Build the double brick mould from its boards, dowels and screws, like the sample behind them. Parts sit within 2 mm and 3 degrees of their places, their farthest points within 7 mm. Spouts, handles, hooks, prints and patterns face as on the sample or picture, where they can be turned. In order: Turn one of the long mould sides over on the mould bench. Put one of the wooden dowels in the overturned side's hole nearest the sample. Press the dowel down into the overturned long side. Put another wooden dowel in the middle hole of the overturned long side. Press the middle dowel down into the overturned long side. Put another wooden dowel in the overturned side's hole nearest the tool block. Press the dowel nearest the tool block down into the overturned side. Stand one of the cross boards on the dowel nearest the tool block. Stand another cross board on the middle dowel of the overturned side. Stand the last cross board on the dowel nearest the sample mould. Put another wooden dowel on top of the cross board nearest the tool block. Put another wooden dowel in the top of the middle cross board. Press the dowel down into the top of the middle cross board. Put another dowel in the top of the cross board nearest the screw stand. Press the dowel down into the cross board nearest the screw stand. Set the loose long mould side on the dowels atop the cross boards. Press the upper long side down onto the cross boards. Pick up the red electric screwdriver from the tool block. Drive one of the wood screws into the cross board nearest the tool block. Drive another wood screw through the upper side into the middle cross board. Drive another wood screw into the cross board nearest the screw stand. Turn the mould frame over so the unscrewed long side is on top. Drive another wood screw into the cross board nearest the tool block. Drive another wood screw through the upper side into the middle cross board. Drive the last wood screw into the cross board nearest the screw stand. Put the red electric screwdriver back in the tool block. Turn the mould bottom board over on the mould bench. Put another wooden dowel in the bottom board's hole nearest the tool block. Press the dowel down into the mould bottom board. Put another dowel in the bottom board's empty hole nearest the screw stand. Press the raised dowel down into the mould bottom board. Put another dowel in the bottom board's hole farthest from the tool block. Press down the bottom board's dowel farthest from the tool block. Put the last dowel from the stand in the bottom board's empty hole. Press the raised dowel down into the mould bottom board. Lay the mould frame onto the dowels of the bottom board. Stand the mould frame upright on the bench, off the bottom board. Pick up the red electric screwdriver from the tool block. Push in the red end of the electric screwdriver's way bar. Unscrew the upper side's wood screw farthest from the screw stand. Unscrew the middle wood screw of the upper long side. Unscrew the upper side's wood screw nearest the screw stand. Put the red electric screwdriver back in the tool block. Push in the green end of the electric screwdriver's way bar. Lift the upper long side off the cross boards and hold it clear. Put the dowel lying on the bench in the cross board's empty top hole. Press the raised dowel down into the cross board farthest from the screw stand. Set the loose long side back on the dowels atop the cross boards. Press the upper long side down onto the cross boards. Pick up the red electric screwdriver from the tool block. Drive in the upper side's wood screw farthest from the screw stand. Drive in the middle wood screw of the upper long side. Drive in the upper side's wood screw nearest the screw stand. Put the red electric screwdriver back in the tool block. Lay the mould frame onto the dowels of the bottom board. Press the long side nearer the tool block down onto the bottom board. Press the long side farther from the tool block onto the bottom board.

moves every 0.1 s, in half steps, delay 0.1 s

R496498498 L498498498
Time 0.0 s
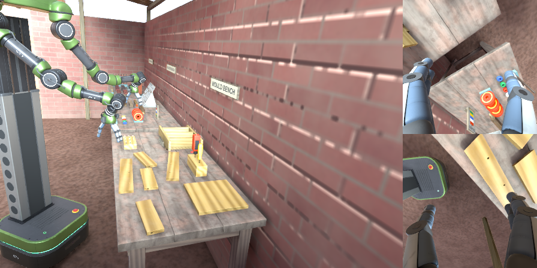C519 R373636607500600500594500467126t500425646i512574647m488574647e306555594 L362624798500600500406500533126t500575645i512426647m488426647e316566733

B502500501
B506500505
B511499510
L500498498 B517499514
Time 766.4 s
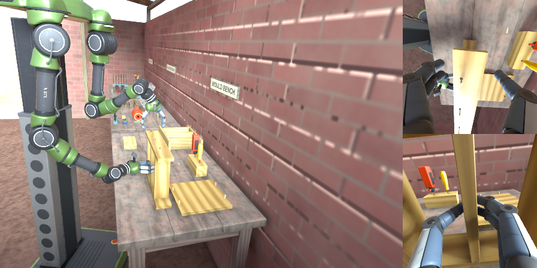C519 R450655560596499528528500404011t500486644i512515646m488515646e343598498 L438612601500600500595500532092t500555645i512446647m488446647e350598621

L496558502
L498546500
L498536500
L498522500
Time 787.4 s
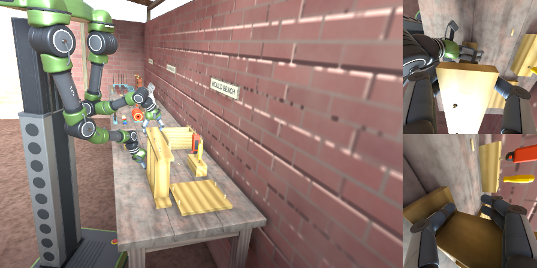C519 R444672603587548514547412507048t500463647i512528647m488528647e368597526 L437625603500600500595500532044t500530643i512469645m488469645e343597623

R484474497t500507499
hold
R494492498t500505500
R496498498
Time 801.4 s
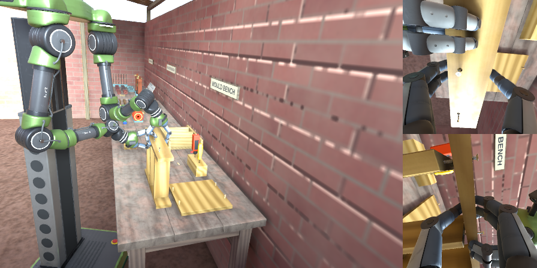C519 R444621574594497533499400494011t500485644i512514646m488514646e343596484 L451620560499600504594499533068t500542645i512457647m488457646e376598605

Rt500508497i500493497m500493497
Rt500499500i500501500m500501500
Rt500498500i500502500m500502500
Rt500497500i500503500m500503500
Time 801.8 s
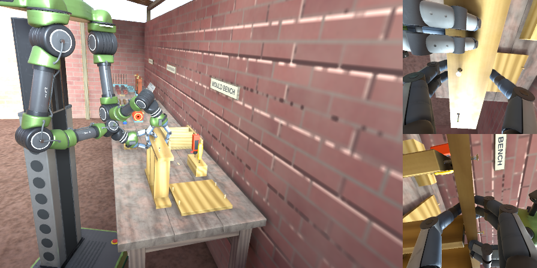C519 R444621574594498533499400494015t500483645i512515646m488515646e343596484 L451620560499600504594499533068t500542645i512457647m488457646e376598605

Rt500497500i500504500m500504500
Rt500491500i500510500m500509500
Rt500490500
Rm500507501
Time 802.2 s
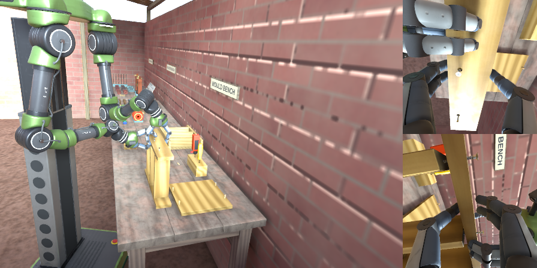C519 R444621574594498533500400494027t500477645i512521646m488521646e342596484 L451620560499600504594499533068t500542645i512457647m488457646e376598605

Rt500498501
hold
Rm500501500
R496500500t500501500
R484500497
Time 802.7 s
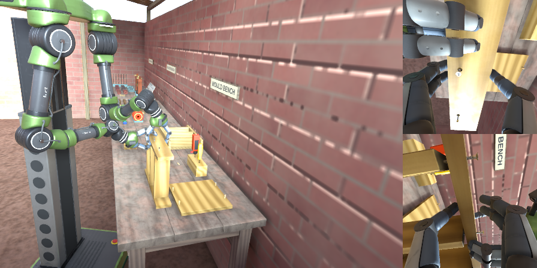C519 R444621574594498533500400494036t500473646i512525646m488526647e342596484 L451620560499600504594499533068t500542645i512457647m488457646e376598605

R469500492
R453498485
R441500481
R426500474
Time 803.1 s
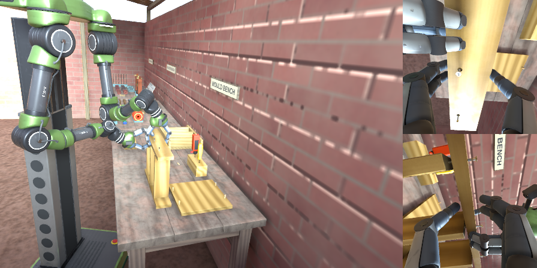C519 R439621572594498533500400494036t500473646i512525646m488526647e342595480 L451620560499600504594499533068t500542645i512457647m488457646e376598605

R422502472
R441500479
hold
R490498499
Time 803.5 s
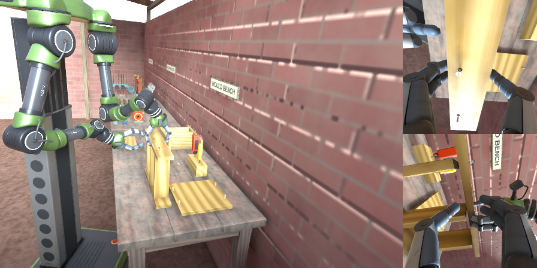C519 R427621568594498533500400494036t500473646i512525646m488526647e343591470 L451620560499600504594499533068t500542645i512457647m488457646e376598605

hold
hold
hold
hold
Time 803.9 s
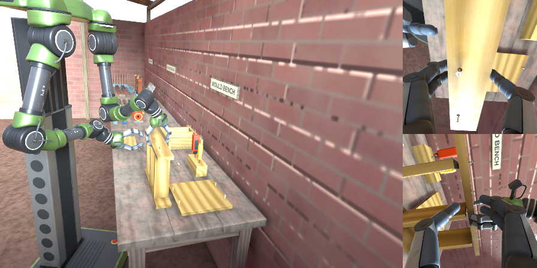C519 R427621568594498533500400494036t500473646i512525646m488526647e343591469 L451620560499600504594499533068t500542645i512457647m488457646e376598605

hold
R498498504
hold
hold
hold
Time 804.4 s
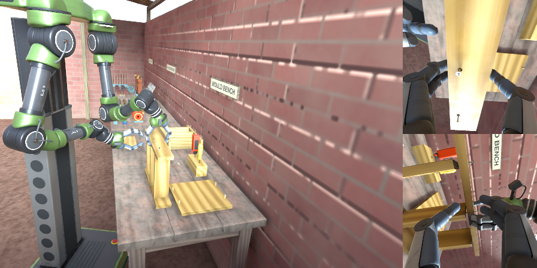C519 R427621568594498533500400494036t500473646i512525646m488526647e343591469 L451620560499600504594499533068t500542645i512457647m488457646e376598605

R496500500 L498492500
L498490500
L498486500
L498484502498502502500
L498484502
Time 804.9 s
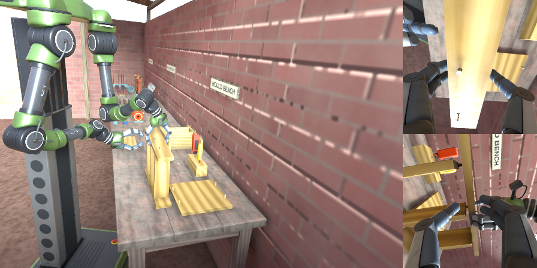C519 R427621568594498533500400494036t500473646i512525646m488526647e343591469 L451619560499600504594499533068t500542645i512457646m488457646e377598605

L498486502
L498484500498500500500
L498482500
L498482500
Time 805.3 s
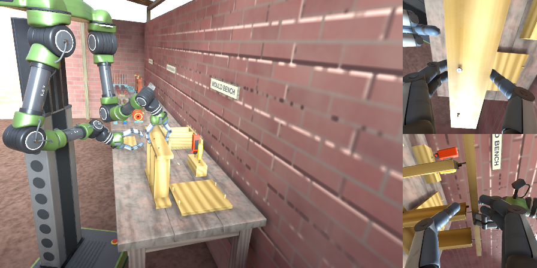C519 R427621568594498533500400494036t500473646i512525646m488526647e343591469 L451617560498600503595501532068t500542645i512457647m488457646e377598604

L498484500
L498488502
hold
hold
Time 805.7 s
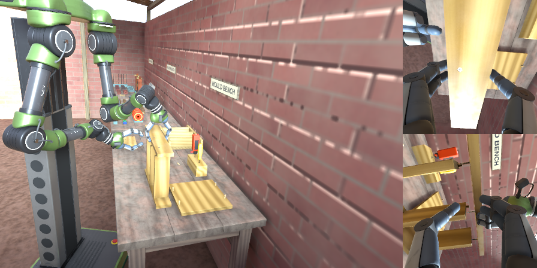C519 R427621568594498533500400494036t500473646i512525646m488526647e343591469 L451615560498600503595501533068t500542645i512457647m488457646e378598604

L498496500
Lt500464491
hold
hold
L498498502
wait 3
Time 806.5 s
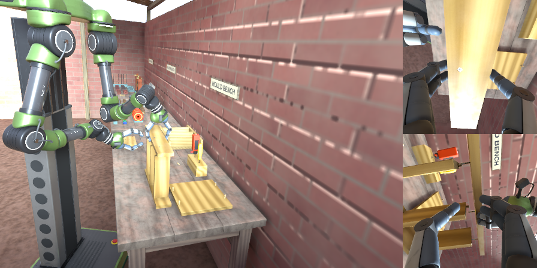C519 R427621568594498533500400494036t500473646i512525646m488526647e343591469 L451615560498600503595501533068t500542645i512457647m488457646e378598604

R494500500500498500500 L496494502
R474504496496490502500 L496480500
R447508489492482502500 L498462502
R429512484490476503500 L503444512500496500500
